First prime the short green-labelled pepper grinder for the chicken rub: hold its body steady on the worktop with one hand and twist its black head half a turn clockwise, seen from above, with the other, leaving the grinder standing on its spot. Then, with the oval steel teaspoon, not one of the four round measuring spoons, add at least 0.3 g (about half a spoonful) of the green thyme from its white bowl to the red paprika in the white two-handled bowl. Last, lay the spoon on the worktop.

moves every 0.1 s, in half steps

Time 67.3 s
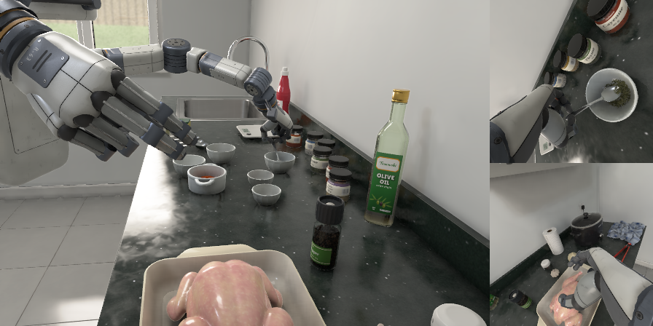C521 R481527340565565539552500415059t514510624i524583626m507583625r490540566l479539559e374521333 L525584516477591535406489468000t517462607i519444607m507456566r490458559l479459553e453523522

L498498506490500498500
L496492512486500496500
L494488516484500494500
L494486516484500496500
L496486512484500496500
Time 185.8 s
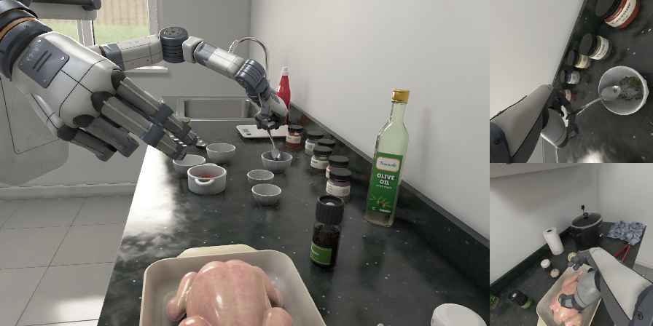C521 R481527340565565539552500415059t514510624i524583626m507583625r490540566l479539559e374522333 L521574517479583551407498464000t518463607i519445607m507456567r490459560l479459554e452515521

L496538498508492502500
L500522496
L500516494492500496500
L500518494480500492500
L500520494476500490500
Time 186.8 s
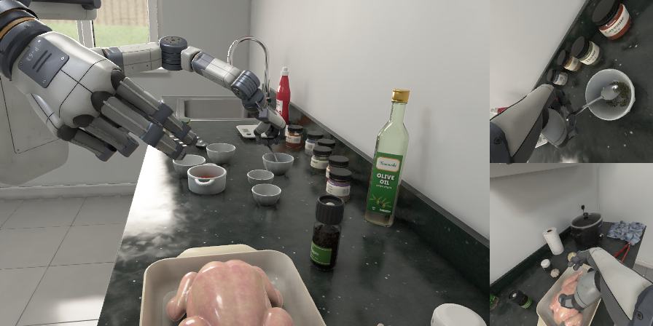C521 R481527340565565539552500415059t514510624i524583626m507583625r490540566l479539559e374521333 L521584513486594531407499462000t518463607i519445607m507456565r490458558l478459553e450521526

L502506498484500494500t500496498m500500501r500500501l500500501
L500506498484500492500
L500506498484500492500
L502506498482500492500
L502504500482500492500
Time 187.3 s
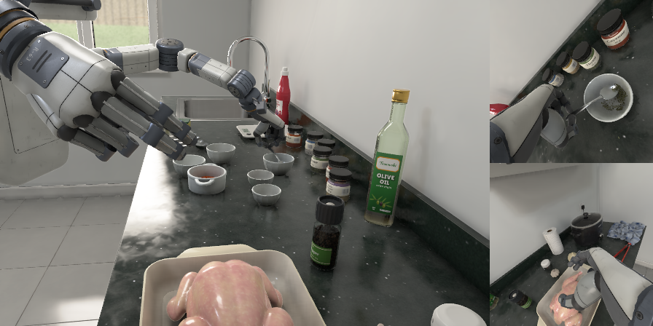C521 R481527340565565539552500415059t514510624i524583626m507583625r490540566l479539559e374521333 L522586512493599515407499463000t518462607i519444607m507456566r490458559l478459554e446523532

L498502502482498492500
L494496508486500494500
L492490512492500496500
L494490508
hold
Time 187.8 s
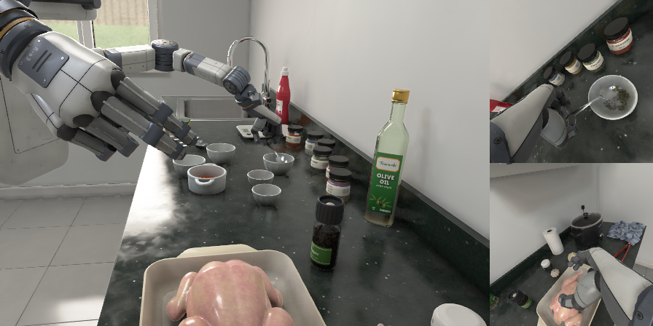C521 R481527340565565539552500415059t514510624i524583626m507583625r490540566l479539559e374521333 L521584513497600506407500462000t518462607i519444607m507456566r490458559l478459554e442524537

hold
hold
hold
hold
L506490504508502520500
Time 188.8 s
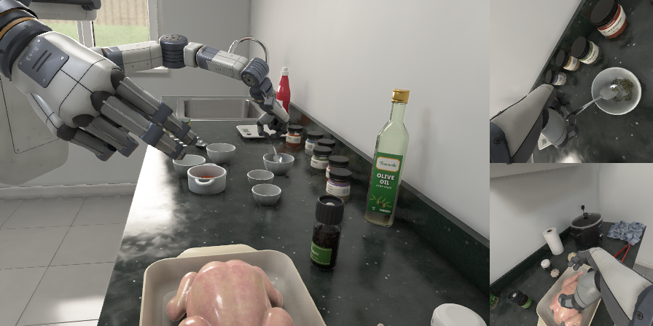C521 R481527340565565539552500415059t514510624i524583626m507583625r490540566l479539559e374521333 L522579515475591533406486468000t518462607i519444607m507456566r490458559l478459554e451520524

L508492494534512510500
L506496492530510508500
L504504494520506506500
L502512496
L500516496492500498500
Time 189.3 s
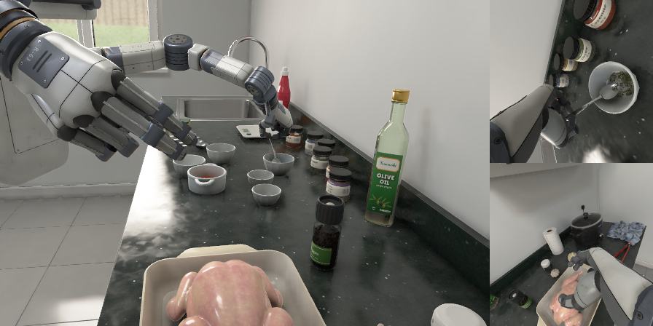C521 R482527340565565539552500415059t514510624i524583626m507583625r490540566l479539559e374521333 L523579514473582551405486471000t518462607i519444607m507456566r490458559l478459554e456520516

L502518494480500494500
L502520492476500494500
L502518492478500494500
L502514492482500494500
L502510494484500496500
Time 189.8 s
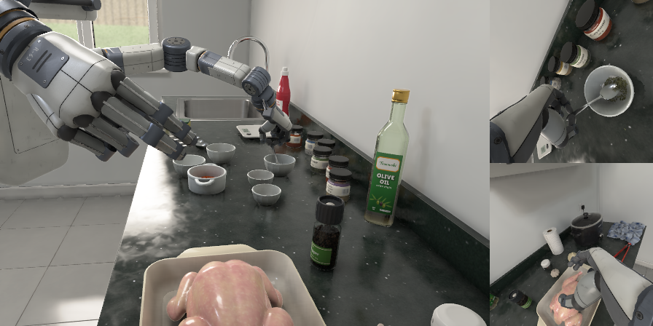C521 R481527340565565539552500415059t514510624i524583626m507583625r490540566l479539559e374521333 L524584511477591534405486474000t518463607i519444607m507456566r490458559l478459554e453522521

L500508496484500496500
L500508496484500496500
L500508496484500496500
L502506496484500496500
L502506498482500494500
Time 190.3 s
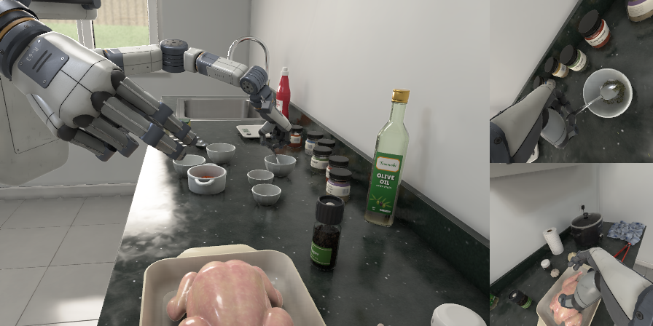C521 R481527340565565539552500415059t514510624i524583626m507583625r490540566l479539559e374521333 L524586509481596519404485476000t518463607i519444607m507456566r490458559l478459554e451523526

L500506498480500494500
L500504500480500496500
L500502502482500496500
L498494510488500496500
L496486514492500498500
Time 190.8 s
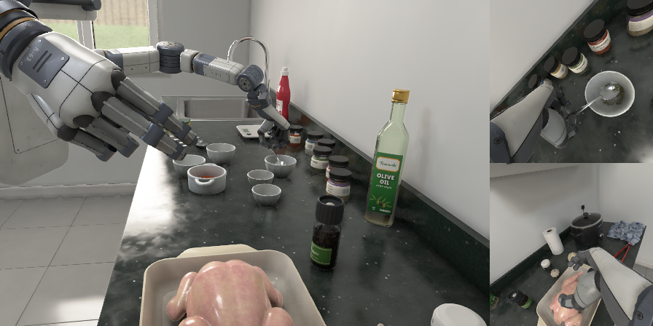C521 R481527340565565539552500415059t514510624i524583626m507583625r490540566l479539559e374521333 L524586510484599504403486478000t518462607i519444607m507456566r490458559l478459554e447525531

L498488510
hold
hold
hold
hold
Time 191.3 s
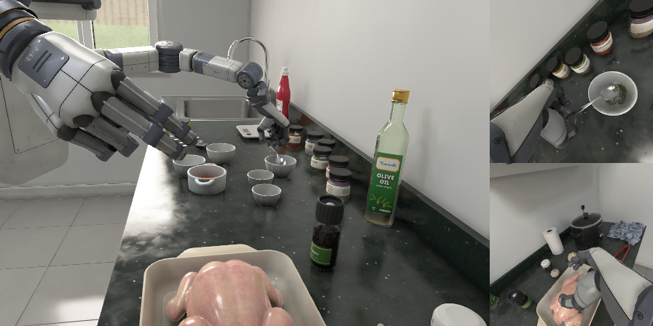C521 R481527340565565539552500415059t514510624i524583626m507583625r490540566l479539559e374521333 L524585511485599503403486479000t518462607i519444607m507456566r490458559l478459554e446525532

hold
L502488500514504502500t500496497i500502499m499500501
L504478498526508506500
L506476496530508508500
L506480496532508508500
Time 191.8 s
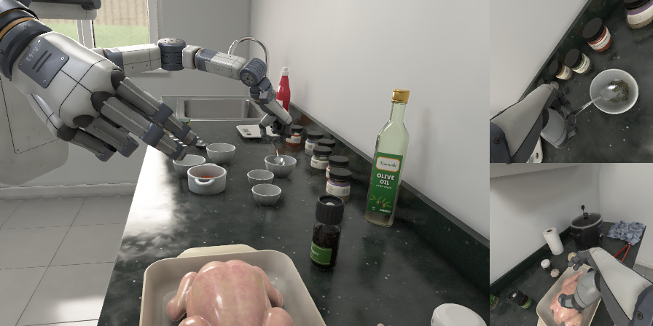C521 R481527340565565539552500415059t514510624i524583626m507583625r490540566l479539559e374521333 L525580511481596522403485481000t518462606i519444607m506456567r490458559l478459554e449522528

L506484494532510506500e522482464
L506486490532510504500
L506490488532510504500
L506496488530508504500
L504504492518506504500
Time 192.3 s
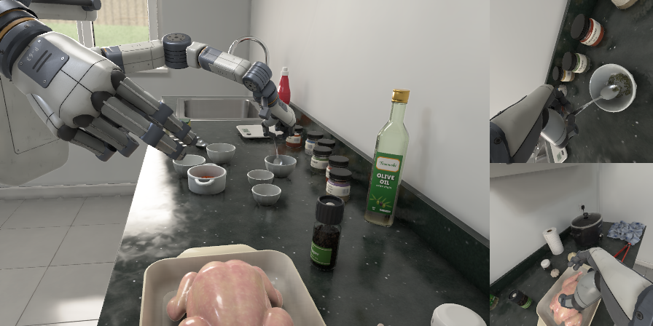C521 R481527340565565539552500415059t514510624i524583626m507583625r490540566l479539559e374522333 L526578510481585548402487484000t518462606i519444607m506456567r490458559l478459554e454519518

L502512496504502502500
L500516498494500500500
L500514494486500498500
L500512492484500498500
L500512490486500498500
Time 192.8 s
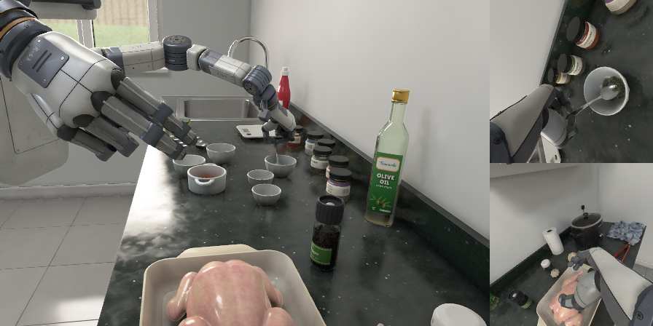C521 R481527340565565539552500415059t514510624i524583626m507583625r490540566l479539559e374522333 L526581508481588543402486487000t518462606i519444607m506456567r490458559l478459554e454521519

L502510490488500498500
L500508492492500498500
hold
L500500498498500500500
hold
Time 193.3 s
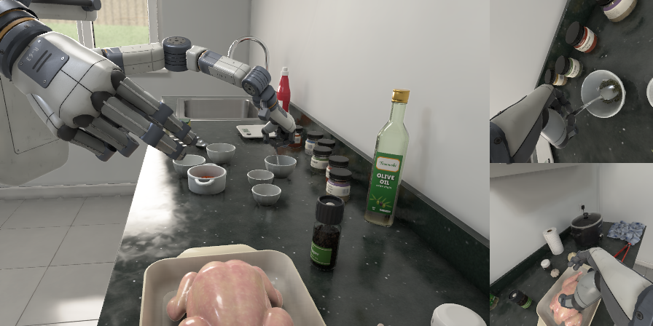C521 R481527340565565539552500415059t514510624i524583626m507583625r490540566l479539559e374522333 L526583506482591538402486487000t518462606i519444607m506456567r490458559l478459554e454521520

hold
hold
hold
hold
L500504500492500500500
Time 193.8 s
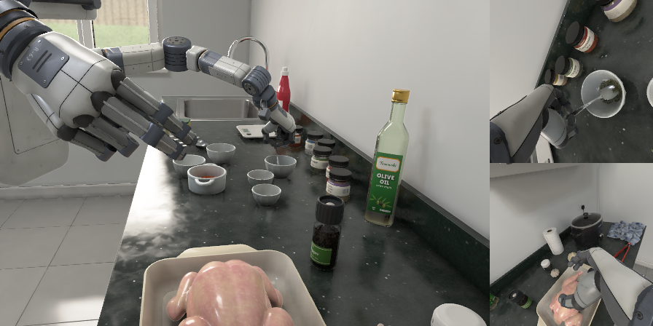C521 R481527340565565539552500415059t514510624i524583626m507583625r490540566l479539559e374522333 L526583506482591538402486487000t518462606i519444607m506456567r490458559l478459554e454521520

L500508500486500498500
L500508502482500498500
L500508500480500498500
L500508500478500496500
L500506500478500496500
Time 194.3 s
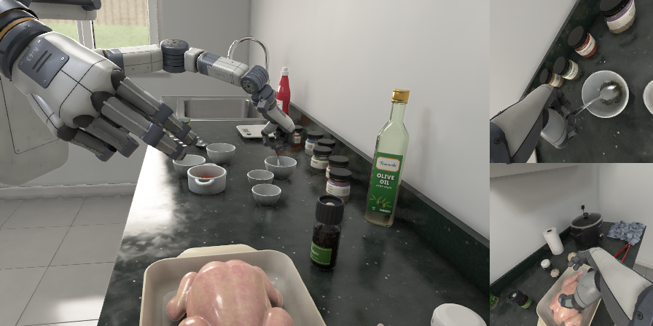C521 R481527340565565539552500415059t514510624i524583626m507583625r490540566l479539559e374522333 L527585505484597520402486490000t518462606i519444607m506456567r490458559l478459554e451523525

L500506504478498498500
L500504506478500498500
L500498510482500498500
L500490516490500498500
hold
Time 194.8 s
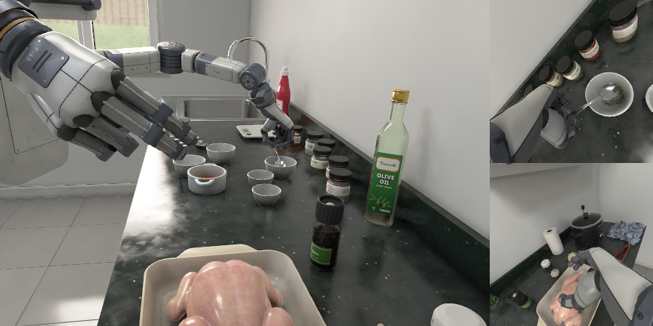C521 R481527340565565539552500415059t514510624i524583626m507583625r490540566l479539559e374522333 L527585507485599506401486492000t518462606i519444607m506456567r490458559l478459554e448525530

L500496504498500500500
hold
L500500500
hold
hold
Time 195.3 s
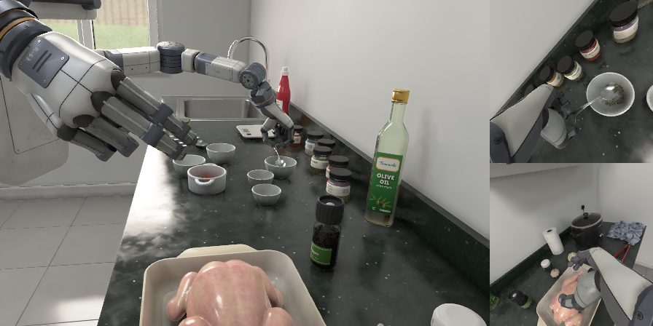C521 R481527340565565539552500415059t514510624i524583626m507583625r490540566l479539559e374522333 L527584507485599505401486492000t518462606i519444607m506456567r490458559l478459554e447525530

hold
L500494502
L498484504
L492472506
L484468502500504502500
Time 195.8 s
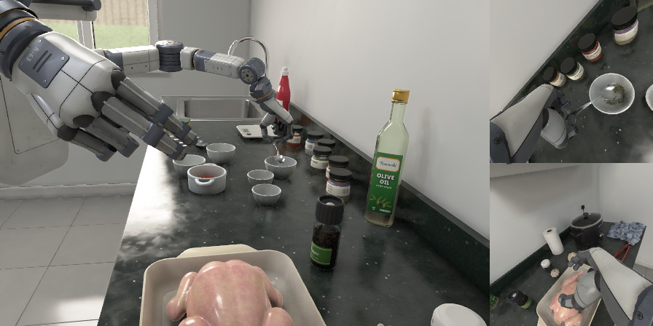C521 R481527340565565539552500415059t514510624i524583626m507583625r490540566l479539559e374522333 L525580508485599505401486492000t518462606i519444607m506456567r490458559l478459554e446524531

L462474490502508504500
L440482477502512506500
L424490467502514508500
L418494461502516508500
L413496457502516508500
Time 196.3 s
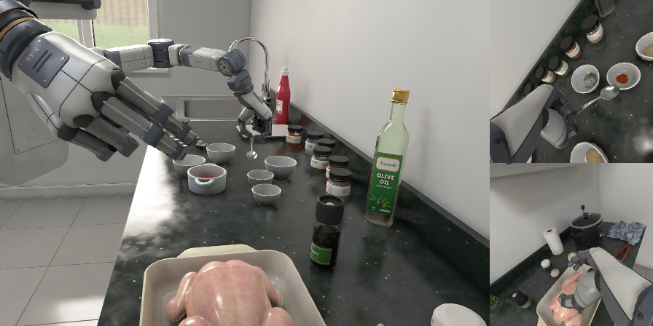C521 R481527340565565539552500415059t514510624i524583626m507583625r490540566l479539559e374522333 L507577501481598510402481504000t518462606i519444607m506456567r490458559l478459554e439523539

L411496457502516508500
L416494459502516508500
L422496463500514508500
L442498471500510508500
L464498482500508506500e496490500
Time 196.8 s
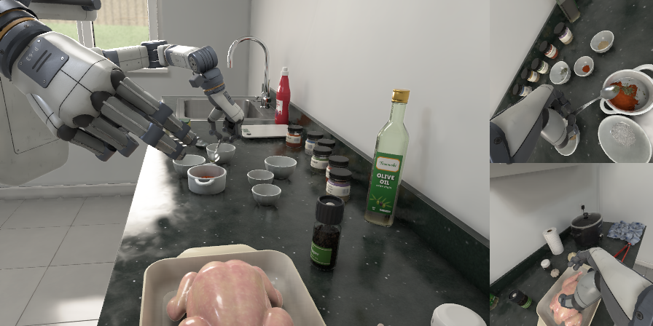C521 R481527340565565539552500415059t514510624i524583626m507583625r490540566l479539559e374522333 L487576491477596514404475516000t518462606i519444607m506456567r490458559l478459554e433524544

L482500490e498492500
hold
hold
hold
hold
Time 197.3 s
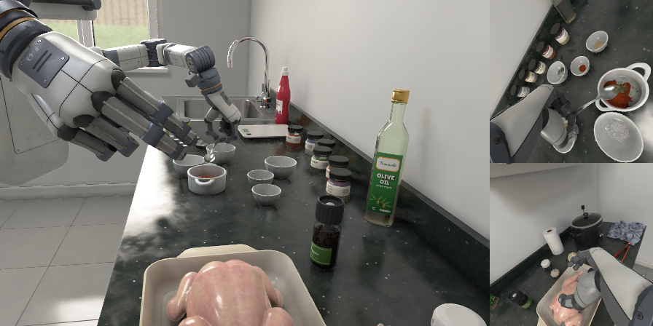C521 R481527340565565539552500415059t514510624i524583626m507583625r490540566l479539559e374522333 L486576491477596514405474517000t518462606i519444607m506456567r490458559l478459554e433523544

hold
hold
L500494496508500498500
L498490490520500496500
L496484482536500494500
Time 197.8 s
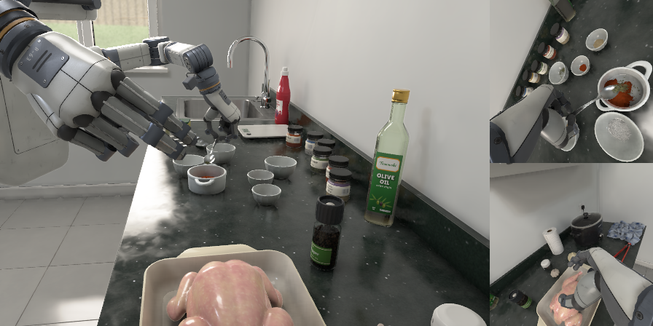C521 R481527340565565539552500415059t514510624i524583626m507583625r490540566l479539559e374522333 L485574490478595524404475514000t518462606i519444607m506456567r490458559l478459554e435521542

L496480476548500491500
L496476466558500489500
L494476460564500487500e573452387
L491480456560502489500t501497499i501504498e557444377
L491482456554502489500e540448368
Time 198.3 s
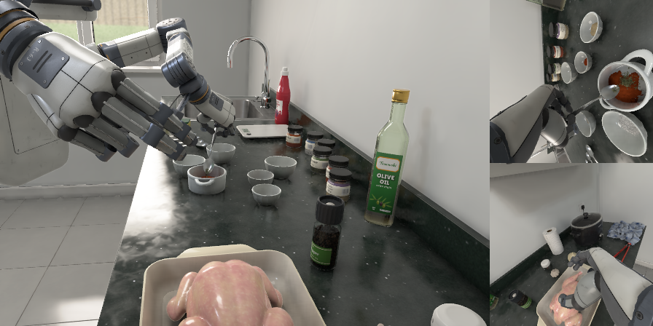C521 R481527340565565539552500415059t514510624i524583626m507583625r490540566l479539559e374522333 L484568482487571570402480502000t518462606i519444607m506456567r490458559l478459554e453509516

L491484456552500489500e524452366
L493486456548500491500e510462364
L493486456546500491500e498474366
L494486458544502491500e493494380
L492490464538502494500e493510406
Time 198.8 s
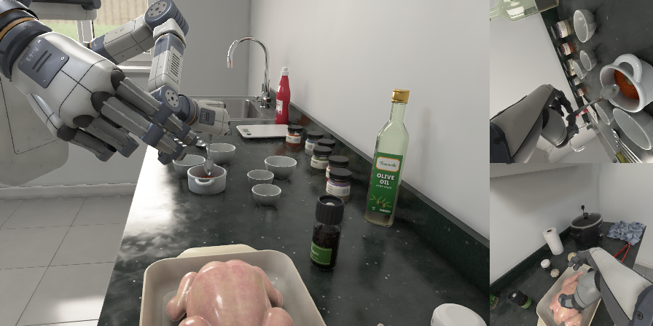C521 R481527340565565539552500415059t514510624i524583626m507583625r490540566l479539559e374522333 L482563471492534594401490495000t518463607i519445607m506456567r490458559l478459554e455501481

L494492474528500496500e491510432
L498492490e492496472
L500490508494500502500
L506484526474500504500
L512478540458500506500
